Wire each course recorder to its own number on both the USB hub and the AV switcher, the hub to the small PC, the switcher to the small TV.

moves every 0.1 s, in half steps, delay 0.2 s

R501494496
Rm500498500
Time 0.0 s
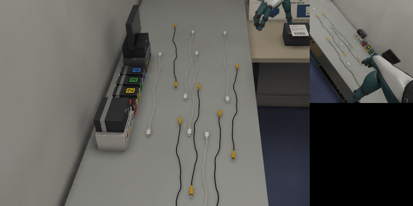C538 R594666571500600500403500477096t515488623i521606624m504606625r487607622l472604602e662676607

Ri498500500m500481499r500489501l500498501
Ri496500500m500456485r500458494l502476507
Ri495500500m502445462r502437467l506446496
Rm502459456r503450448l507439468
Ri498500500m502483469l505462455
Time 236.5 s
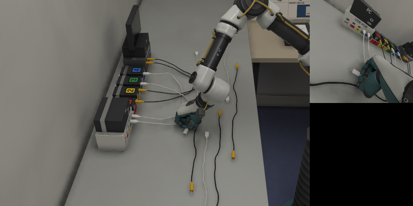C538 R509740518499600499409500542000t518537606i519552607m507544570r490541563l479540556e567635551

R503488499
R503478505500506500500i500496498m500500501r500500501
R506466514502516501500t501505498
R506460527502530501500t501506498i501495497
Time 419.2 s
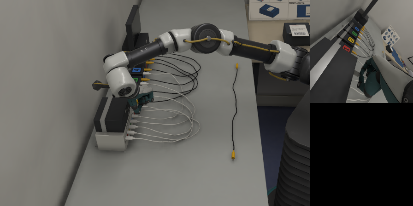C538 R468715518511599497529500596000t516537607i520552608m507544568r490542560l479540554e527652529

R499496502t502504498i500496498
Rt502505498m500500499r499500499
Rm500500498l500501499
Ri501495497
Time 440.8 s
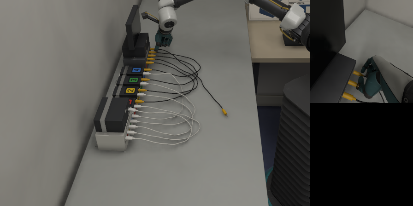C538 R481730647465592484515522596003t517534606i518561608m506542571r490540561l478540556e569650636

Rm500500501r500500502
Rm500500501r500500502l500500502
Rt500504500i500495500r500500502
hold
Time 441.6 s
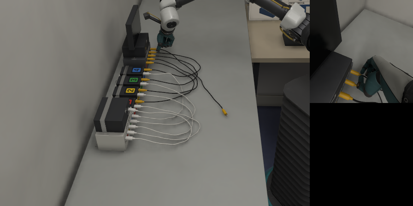C538 R482730647465592484515522596000t517537607i519556608m506543574r490540566l478539560e569650637

R504496499t500502498i500497498l500500499
Rt501508497i501495496m500500497r500500498l501500498
Rt501511495i502492494r500500497l501500497
Rm500500497r500500497
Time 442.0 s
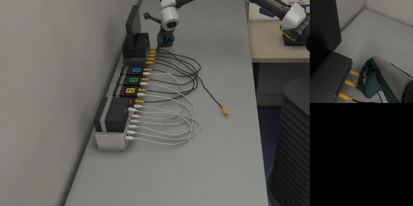C538 R482731647465592484515522596000t518537606i519552607m506543572r490540565l479539559e570650637

R502494501t501509496m500500497r500500497l501500497
R500494500i502492496m500500497r500500497
R498494499m500500497r500500497l501501498
R498494499m500500497r500500497l500500498
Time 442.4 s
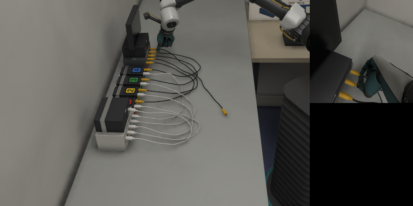C538 R482730647465592484515522596000t518538606i519552607m506544569r490540561l479539555e569650637

Rt501510495m500500497l500500498
Ri502491495m500500497r500501497l500500498
Rm500500497l500501498
Rm500501498
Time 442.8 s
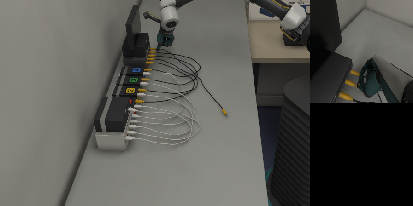C538 R482730647465592484515522596000t517538606i519552608m506544565r491540558l479539553e569650636

R494496500r499501499l500501499
R489496501m500501499l500501499
R487494500r499502499
hold
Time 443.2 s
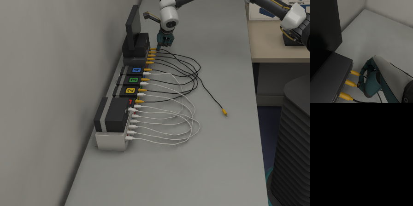C538 R481730648466593484516522596000t515538606i519552608m506545563r490541557l478541551e568651636

R490494499
R490496499
R490496499
R488494498
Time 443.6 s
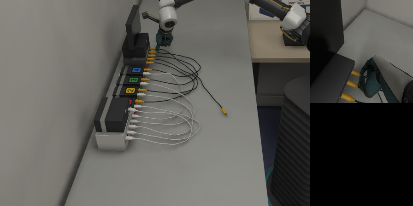C538 R481730648466593484516522596000t515538606i519552608m506545563r490542556l478541551e568651635

R487494500
R485494500
hold
hold
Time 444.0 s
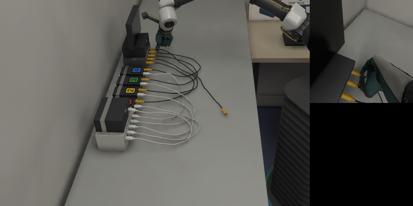C538 R481730648466593484516522596000t515538606i519552608m506545563r490542556l478541551e567651634

hold
R496498499
R494496498r500501500l500501500
R497496497t503506497i501495496m500500502r500500502l500500501
R499494496t503499500i500503499m500499504r500499504l501499505
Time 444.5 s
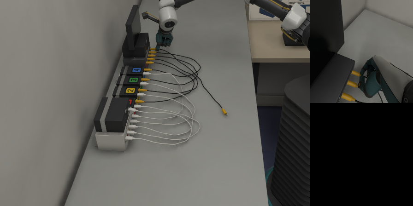C538 R481730648466593484516522596000t515538606i519552608m506545563r490543556l478542551e568651635

Rt503494501i499509500m500499509r500499506l501498507
R503496499t502493501i499509500m500499506r500499504
R504496499t501494501i499508501l500499504
Rt500498500m500500502r500500502l500500502
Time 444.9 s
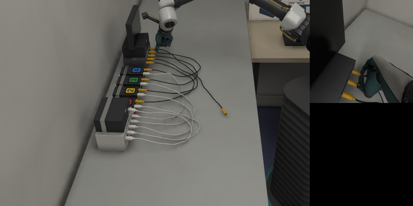C538 R480730647465592484515522596003t517534606i518559607m506544570r490541562l479539557e568651635

R507492498i500501500m500500502r500500502
R507490498i500499500m500500502r500500502
R509482499m500500502r500500502
R511474499m500500502
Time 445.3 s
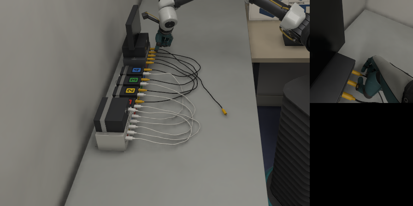C538 R481729647465592484515522596006t518532606i518563608m506543572r490541564l478539559e568650635

R520458498r500499501
R529448495r500499501
R525460495
hold
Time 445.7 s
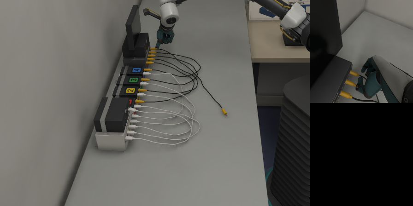C538 R484723647465592484515522596006t518532606i518562608m506543574r490540566l478539559e573647638

R504496499
hold
hold
R516492497
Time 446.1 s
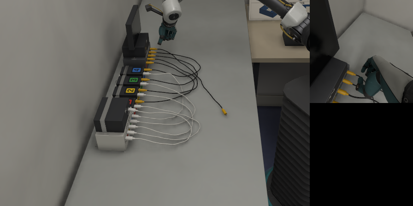C538 R485721647465592484515522596006t518532606i518562608m506543574r490540566l478539559e574646639

R527488496
R535494495
R533500496
R522504497
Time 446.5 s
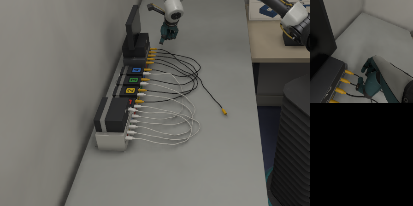C538 R490720646465592484515522596006t518532606i518562608m506543574r490540566l478539559e577646643

hold
hold
hold
hold
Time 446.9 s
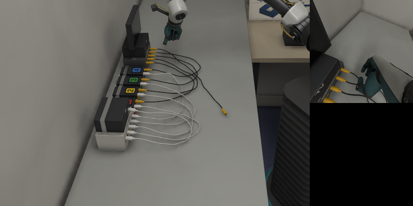C538 R491721646465592484515522596006t518532606i518562608m506543574r490540566l478539559e579646645

B500500505
B500500519
B500500537
R503496497 B500500550
B500500551
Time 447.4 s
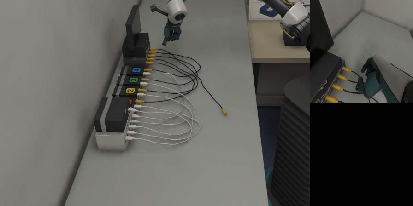C538 R487721637466592482510523597006t518532606i518562608m506543574r490540566l478539559e574646640

B499500541
B499500522
hold
hold
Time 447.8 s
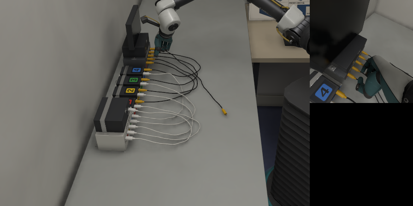C538 R479721616469593479499522598006t518532606i518562608m506543574r490540566l478539559e565646630

hold
hold
hold
hold
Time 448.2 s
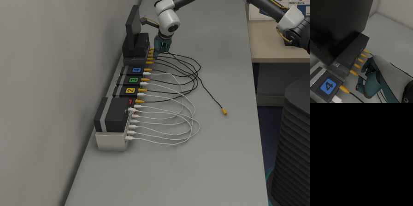C538 R479721617468592478499522597006t518532606i518562608m506543574r490540566l478539559e565646630

hold
R506496508509504490500
R507496517519508479500
R507504525530512466500
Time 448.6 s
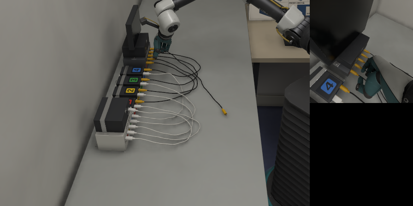C538 R479721617470593480501521598006t518532606i518562608m506543574r490540566l478539559e565646629

R506516527534512460500
R501534521528510467500
R498542514519506479500
R499530508509504490500
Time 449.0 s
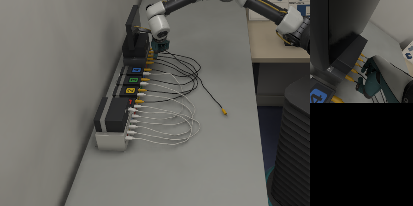C538 R480726623495600503511498599006t518532606i518562608m506543574r490540566l478539559e555648613

R503510505
hold
hold
hold
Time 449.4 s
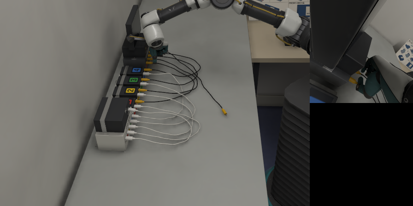C538 R480729624497600505512495599006t517532606i518562608m506543574r490540566l478539559e552652609

Rt500505500i500495500
hold
Ri500495500
Ri500495500
Ri501495500
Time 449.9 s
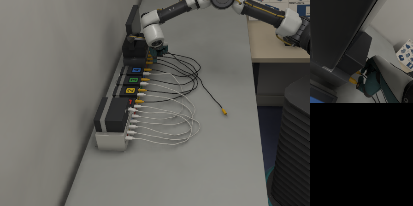C538 R480730624497600505512495599000t517536606i518557608m506543574r490540566l478539559e552652609

Rt500496500i500499499
Rt501500499i501497498r500500499
R499496497t501503498i501495497m500500498r500500498l501500498
R492494498m500500497r500500497
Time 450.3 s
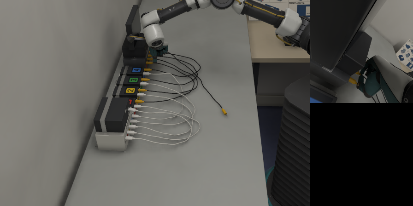C538 R480730625497600505512495599000t518536606i519555608m506543574r490540566l478539559e552652610

R488494498m500500497r500500497l500500497
R486492498t500502500i501495498m500500497r500500497
R489492496m500500497l500500498
R489494496t501503499i501493497m500500497r500501498l500501498
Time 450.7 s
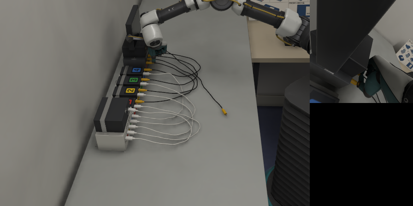C538 R479729625498600506513495599000t517539605i519555608m507543570r490540562l478540556e551654608

R489496496t501504498i501492495m500500497r500501498
R489496496t501505498i502491495r500501498l500501498
R489494496i502490495m500501498r500501498
R486496498t501506497i502489494m500501498r500501498l500501498
